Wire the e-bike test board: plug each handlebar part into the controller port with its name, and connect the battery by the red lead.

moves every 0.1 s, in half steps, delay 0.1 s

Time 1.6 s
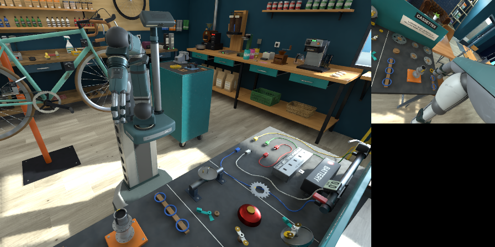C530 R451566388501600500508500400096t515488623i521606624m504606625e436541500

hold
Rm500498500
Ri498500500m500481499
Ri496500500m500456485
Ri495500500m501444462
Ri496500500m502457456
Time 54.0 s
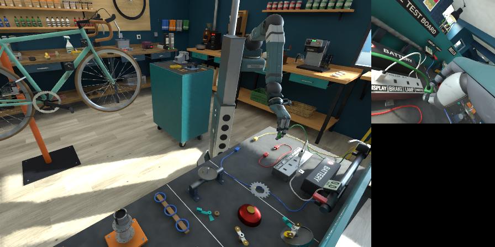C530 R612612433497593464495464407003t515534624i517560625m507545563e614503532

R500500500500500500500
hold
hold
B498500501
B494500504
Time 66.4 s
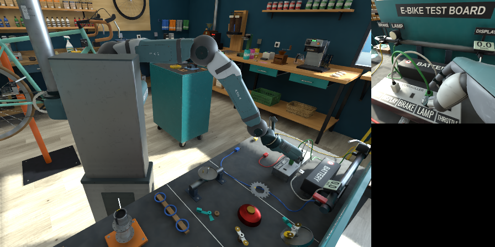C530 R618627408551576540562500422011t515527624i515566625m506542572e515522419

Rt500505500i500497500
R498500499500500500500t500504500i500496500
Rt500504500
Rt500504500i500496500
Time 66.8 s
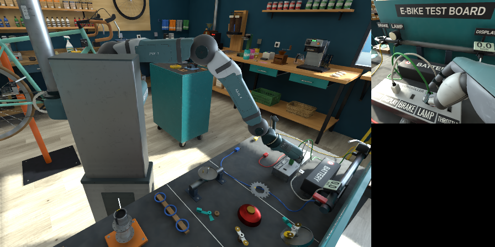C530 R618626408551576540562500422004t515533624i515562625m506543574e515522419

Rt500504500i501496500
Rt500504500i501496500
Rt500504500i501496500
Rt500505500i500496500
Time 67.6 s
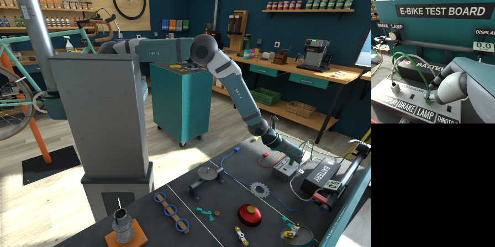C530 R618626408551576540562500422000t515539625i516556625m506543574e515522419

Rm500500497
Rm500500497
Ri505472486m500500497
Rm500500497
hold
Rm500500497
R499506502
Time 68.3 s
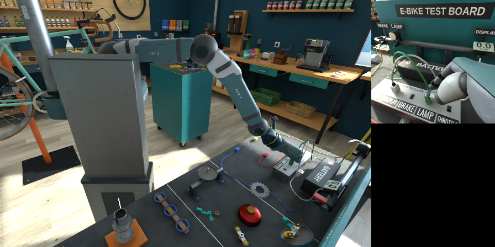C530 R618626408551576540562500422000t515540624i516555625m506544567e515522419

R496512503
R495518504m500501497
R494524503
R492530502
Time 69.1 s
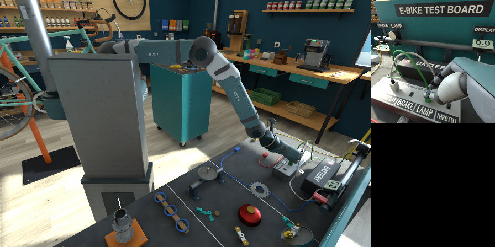C530 R617628408553575540562498421000t517541624i517556625m506545563e515524419

hold
hold
R496522503t501525488i504475488
R499508502t500511494i502488494m500500503
R500502500t498493499i499505499m500499504
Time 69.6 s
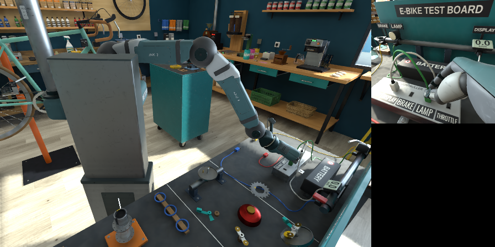C530 R617628408552575540562499421000t517541624i517556625m506545563e515523419

R498494499t498485500i498512500m500499509
R488476493500502500500t498484501i498514501
R479456489498502495500
R479430493496498495500t500496500i500504500m500500502
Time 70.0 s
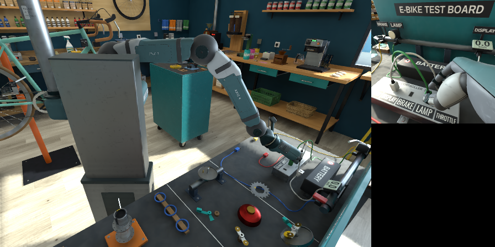C530 R616626408551576540562500421010t515529624i515565625m506543571e514521418

R481412506494494499500i500499500m500500502
R477402517493492501500
R466412525494492499500i500499500
R444452536500496496500
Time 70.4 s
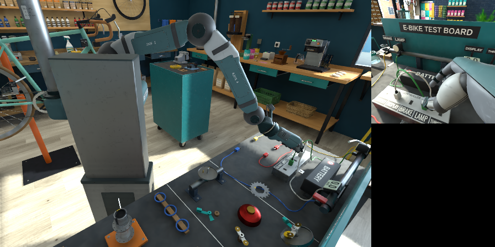C530 R611607409552577538564495423015t515525624i515568626m506543574e509500420

R424500545506500492500
R412532550512504490500
R413544549515504490500
R413548549515504490500
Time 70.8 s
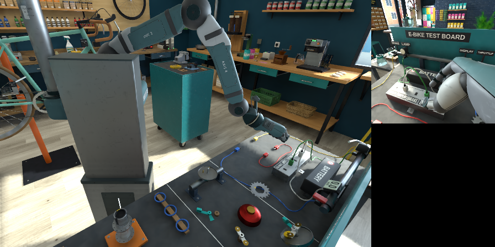C530 R595607417556572541563495423015t515525624i515568626m506543574e507495423

R414550547513502489500
R416550546513502489500
R420554543511500492500
R426554542510498494500
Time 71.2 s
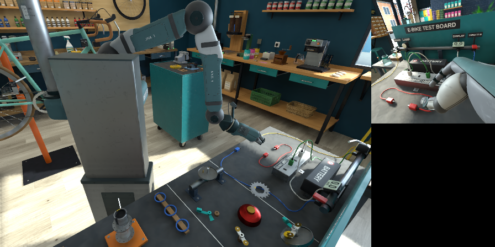C530 R578617426563563546561497421015t515525624i515568626m506543574e510502426

R429556539509498496500
R433558537505496498500
R436560534503496499500
R442558532503496499500
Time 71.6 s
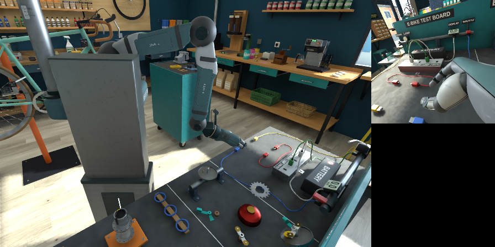C530 R563628434563559550563499422015t515525624i515568626m506543574e514514429

R447554531503496499500
R458540523502496501500
R471528516
R486514509
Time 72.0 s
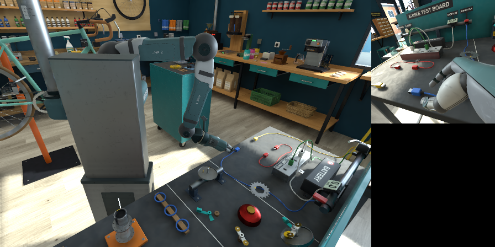C530 R553638439562558553565500424015t515525624i515568626m506543574e516524431

hold
R501500503500500500500
hold
R503500499
R521502500
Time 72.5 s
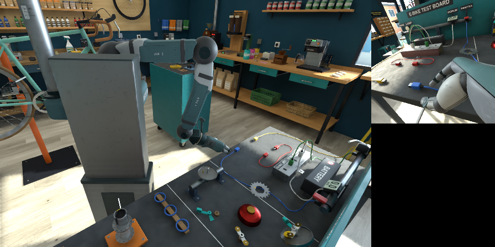C530 R552639440561558553565501424015t515525624i515568626m506543574e516524432

R538506502
R550508504501498498500
R554510506
R547514509500498500500
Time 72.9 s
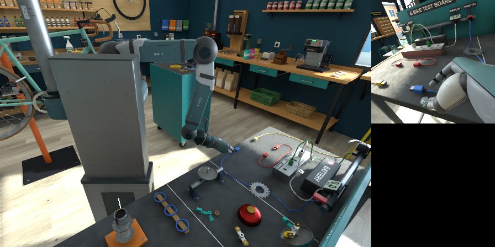C530 R560640441562557554566500425015t515525624i515568626m506543574e516525433

R536518513500496500500
R525518513
R518514512500496500500
R510508507
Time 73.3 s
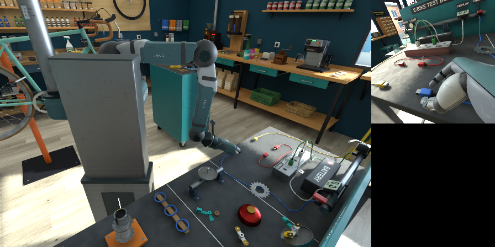C530 R567644443560557555567501426015t515525624i515568626m506543574e517528434

hold
hold
Rt500504500i500495500
R500500500500500500500
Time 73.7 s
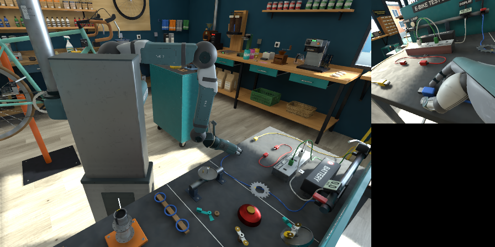C530 R568645444560558556568500426015t516526624i516568626m506543574e517529435

Ri500494500
Rt499503501i500494500
Rt499503501i500494500
Rt499504500i500494500
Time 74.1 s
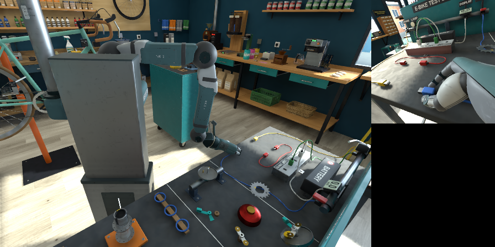C530 R568645444560558556568500426007t516530625i516561626m506543574e517529435

Rt500506500i501494500
Rt500504499i501496499
Rt500510497i501491497m500500499
Rt500515495i502486494m500500497
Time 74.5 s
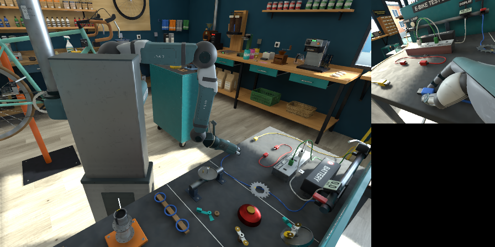C530 R568645444560558556568500426004t516531625i516558626m506544574e517529435

Rt500513496i502489496
Rt500508498i501493498m500500497
Rm500500497
Rm500500497
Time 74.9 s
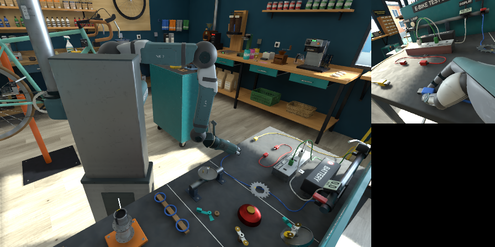C530 R568645444560558556568500426004t516532625i516558626m507544571e517529435

Ri501492497m500500497
R500490500496498500500t500511497i502489496m500500497
R500468500491494500500t500512496i502488495m500500497
R504446502482492500500m500500497
R507432499475488500500t501512496m500500497
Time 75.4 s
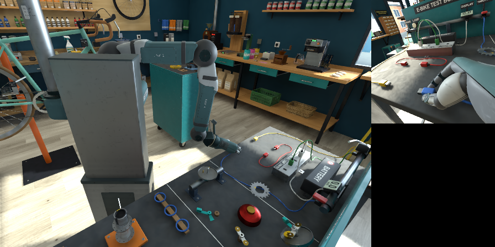C530 R568641444559560554569497428003t515532625i516558625m507544566e516523435

R516434495470486500500
R526446489468486501500m500501498
R535460485467486503500
R542468481466486504500
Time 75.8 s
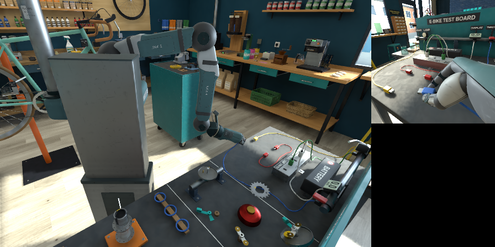C530 R572629442553571546576483437004t515532624i516558625m507545563e514510433

R544470481466486504500
R543472480469486504500
R543474480469486504500
R544474478466484504500
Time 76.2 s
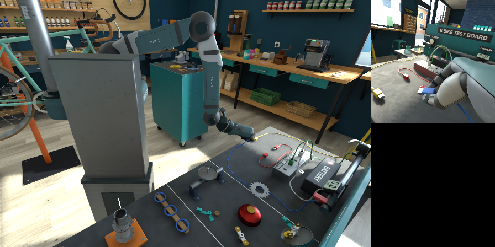C530 R580623437547582533583472451004t515532624i516558625m507545563e511503432

R545474479466484504500
R543472480468484505500
R543474480468484505500
R543474480469484504500
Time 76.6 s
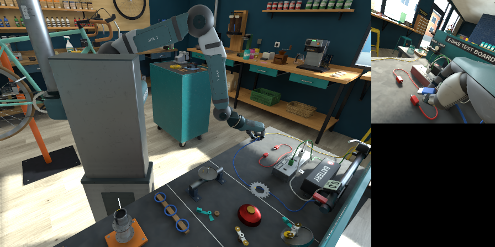C530 R589618433541589518589466469004t515532624i516558625m507545563e510499430

R543474480469484504500
R540476480470484505500
R534480484475486505500
R524484488480490503500
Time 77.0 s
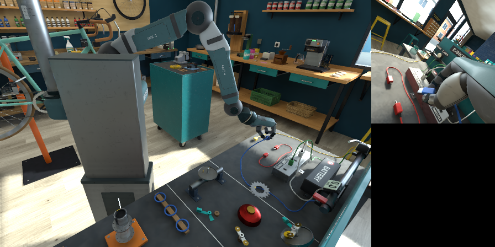C530 R598614428537593503592464487004t515532624i516558625m507545563e509498429

R514490494488494501500
hold
hold
R498500499500500500500
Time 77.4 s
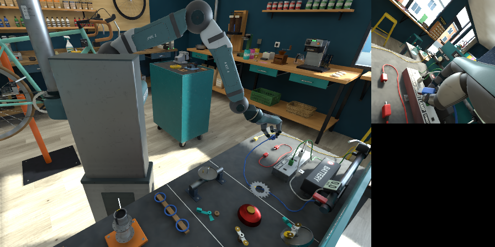C530 R600612427536593498593464493004t515532624i516558625m507545563e509498429

hold
B501500499
B504500496
B509500492
B514500488
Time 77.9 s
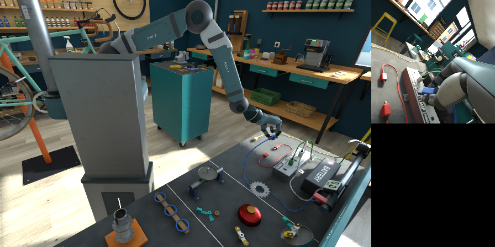C530 R600612426536593497593464492004t515532624i516558625m507545563e509498430

Rt502512496 B519500484
B523500480
B528499476
R500500500 B532499472
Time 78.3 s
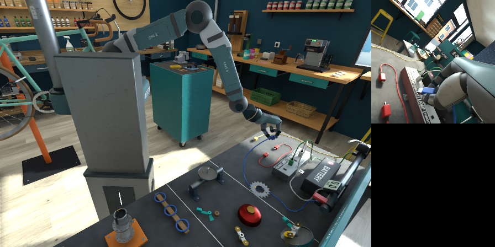C530 R600612427536593496592464488004t516532624i516558625m507545563e509498433

B537499469
R500500500 B541499466
B546498461
B549498457
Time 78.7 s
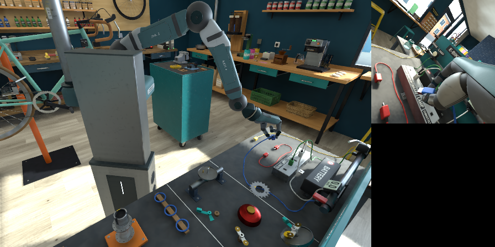C530 R600612426535593492591464478004t516532624i516558625m507545563e511498444

B553498455
B556498453
B560497449
R500500500 B563497446
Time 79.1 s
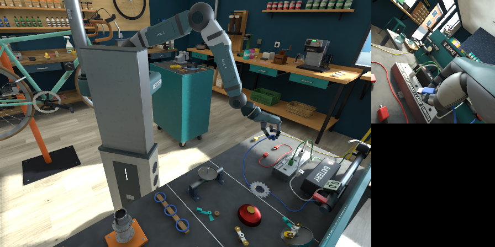C530 R600612426534593487587464466004t516532624i516558625m507545563e514498456

B566497445
B568496443
R501500498 B571496439
B573496439
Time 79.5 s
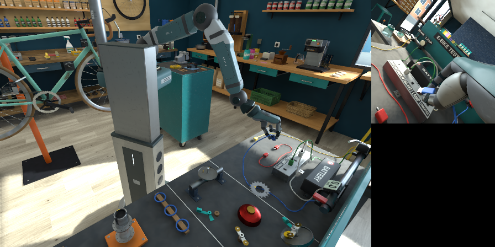C530 R600612425531593481580464452004t516532624i516558625m507545563e520498469

B575496438
B576495435
B577495434
B578495435
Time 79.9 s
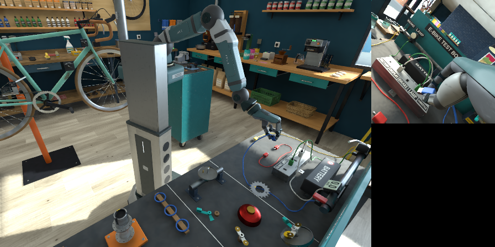C530 R600612425528593477571464439004t516532624i516558625m507545563e527498480

R500500500 B579495435
B579494433
B579494433
B580494434
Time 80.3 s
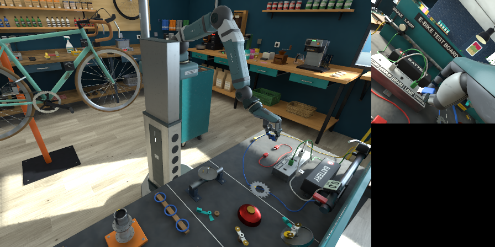C530 R600612425523593472558464427004t516532624i516558625m507545563e539498493

B579495437
B578495436
B576495436
B575495436
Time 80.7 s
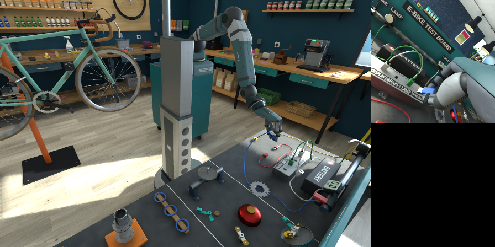C530 R600612426516593467541464416004t516532624i516558625m507545563e557498506

B574495439
B572495441
B570496443
B567496446
